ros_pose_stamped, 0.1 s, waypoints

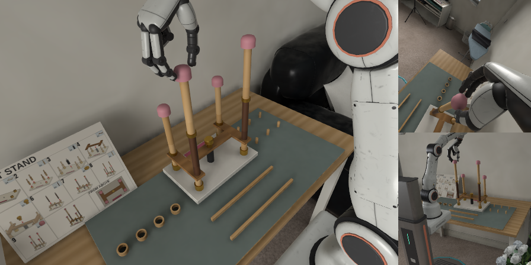R 554 42 525, -3 -12 -99, 6 99 -12, 44, tips 20 33 176, 34 99 178, 9 98 178, -14 61 81, -32 58 73. Base. Camera 84 351 781, 62 -45 -65, -65 -76 -9
pose: {position: {x: 0.5545, y: 0.0422, z: 0.5249}, orientation: {x: -0.030, y: -0.998, z: 0.061, w: 0.012}}
gripper: {position: 0.0441}
thumb: {thumb_x: 0.0205, thumb_y: 0.0332, thumb_z: 0.1763}
index: {index_x: 0.0344, index_y: 0.0993, index_z: 0.1777}
middle: {middle_x: 0.0093, middle_y: 0.0980, middle_z: 0.1778}
ring: {ring_x: -0.0142, ring_y: 0.0606, ring_z: 0.0807}
little: {little_x: -0.0318, little_y: 0.0583, little_z: 0.0731}
base: {forward: 0.0000, left: 0.0000, turn_left: 0.000}

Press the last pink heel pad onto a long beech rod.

pose: {position: {x: 0.5544, y: 0.0418, z: 0.5291}, orientation: {x: -0.026, y: -0.998, z: 0.061, w: 0.012}}
gripper: {position: 0.0624}
thumb: {thumb_x: 0.0210, thumb_y: 0.0224, thumb_z: 0.1763}
index: {index_x: 0.0339, index_y: 0.1104, index_z: 0.1777}
middle: {middle_x: 0.0093, middle_y: 0.1096, middle_z: 0.1778}
ring: {ring_x: -0.0143, ring_y: 0.0596, ring_z: 0.0862}
little: {little_x: -0.0311, little_y: 0.0578, little_z: 0.0762}
base: {forward: 0.0008, left: -0.0003, turn_left: 0.000}
